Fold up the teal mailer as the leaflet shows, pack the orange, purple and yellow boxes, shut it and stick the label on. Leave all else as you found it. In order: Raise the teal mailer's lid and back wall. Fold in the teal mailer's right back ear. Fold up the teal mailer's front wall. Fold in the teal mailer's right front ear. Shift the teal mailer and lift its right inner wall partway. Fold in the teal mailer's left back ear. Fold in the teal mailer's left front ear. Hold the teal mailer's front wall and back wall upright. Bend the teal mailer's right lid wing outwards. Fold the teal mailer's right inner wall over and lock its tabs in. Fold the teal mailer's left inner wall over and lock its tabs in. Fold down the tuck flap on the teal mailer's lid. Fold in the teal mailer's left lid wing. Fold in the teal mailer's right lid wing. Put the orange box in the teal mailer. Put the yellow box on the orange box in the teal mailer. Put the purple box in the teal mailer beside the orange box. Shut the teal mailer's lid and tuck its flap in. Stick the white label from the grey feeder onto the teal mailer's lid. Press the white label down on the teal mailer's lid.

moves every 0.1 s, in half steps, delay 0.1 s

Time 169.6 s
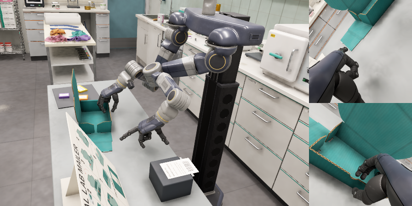C527 R455653521495600499403495476025t515527624i523567625m507567625r490540566l479539560e507642593 L506654461506600499600494493096t511530614i521458564m504346602r490462559l472440609e509604527

hold
hold
hold
R503498503
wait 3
Rt500504500i500495500m500496500
hold
Rt500504500i500495500m500496500
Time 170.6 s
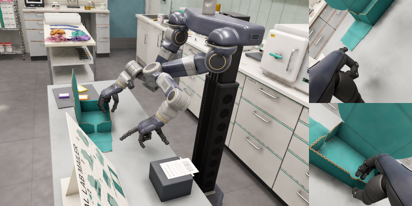C527 R455653522495600499403495476024t515527624i523566625m507566625r490540566l479539560e507642593 L506654461506600499600494493096t511530614i521458564m504346602r490462559l472440609e509604527

Rt500504500i500495500m500496500
Ri500495500m500496500
Rt500503500i500495500m500496500
Rt500504500i500494500m500496500
